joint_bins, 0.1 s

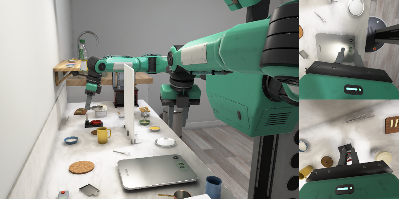R joints 81 68 -79 100 77 -83 41, 618 -446 89, 25 -5 -97, -15 -99 1, 14. L joints 111 41 -99 135 -74 68 -9, 371 76 157, -3 -25 -97, -99 17 -1, 30. Torso joints 514. Base. Camera 663 759 405, -28 -93 -23, -96 28 1

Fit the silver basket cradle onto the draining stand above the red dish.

127 126 128 127 129 130 123 22 128 128 128 128 128 128 128 70 128 128 128 128
